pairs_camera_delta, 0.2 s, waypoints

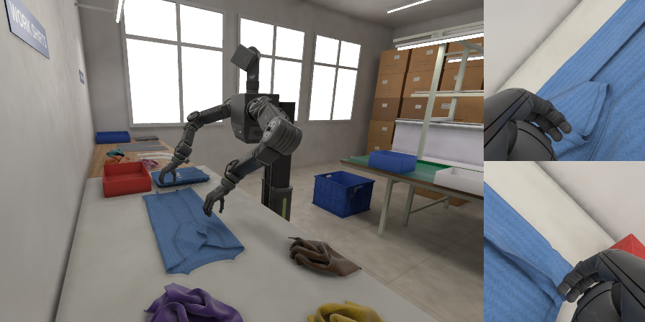R -404 121 1296, -3 97 24, -87 10 -49, 40, tips 12 13 105, 18 65 105, 4 66 105, -11 66 102, -23 68 92. L -113 207 960, -3 97 23, 91 -7 40, 40, tips 12 -13 105, 18 -66 105, 3 -66 106, -11 -66 102, -24 -68 92. Base. Camera 514, 3 -97 -24

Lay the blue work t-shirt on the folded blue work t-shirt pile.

R: position x=+17 y=+6 z=-51 rotation rx=+0.2 ry=-7.7 rz=-2.0 grip=-1 thumb thumb_x=+0 thumb_y=+0 thumb_z=+0 index index_x=+0 index_y=-1 index_z=+0 middle middle_x=+0 middle_y=-1 middle_z=+0 ring ring_x=+0 ring_y=+0 ring_z=+0 little little_x=+0 little_y=+0 little_z=+0 | L: position x=+8 y=+4 z=-13 rotation rx=-0.2 ry=+7.3 rz=+1.8 grip=+1 thumb thumb_x=+0 thumb_y=+0 thumb_z=+0 index index_x=+0 index_y=+0 index_z=+0 middle middle_x=+0 middle_y=+0 middle_z=+0 ring ring_x=+0 ring_y=+0 ring_z=+0 little little_x=+0 little_y=+0 little_z=+0 | base forward=+0 left=+0 turn_left=+0.0
